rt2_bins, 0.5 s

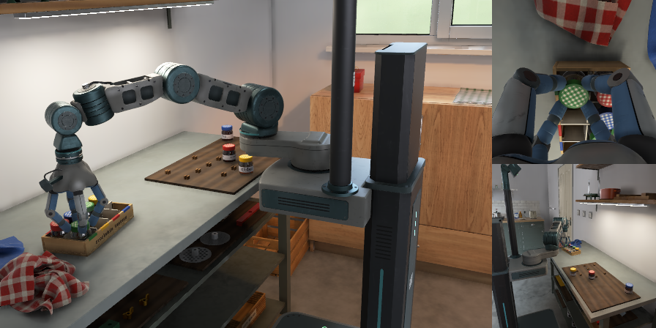R 491 486 70, 0 0 -100, 82 -57 0, 38, tips 0 -29 156, 28 0 156, 0 29 156, -29 0 156. Base. Camera -393 1319 592, 43 -84 -32, -90 -44 -3

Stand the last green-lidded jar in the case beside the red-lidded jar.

0 128 128 125 128 128 128 180 128 115 132 146 128 134 128 146 134 110 128 134 128 128 128
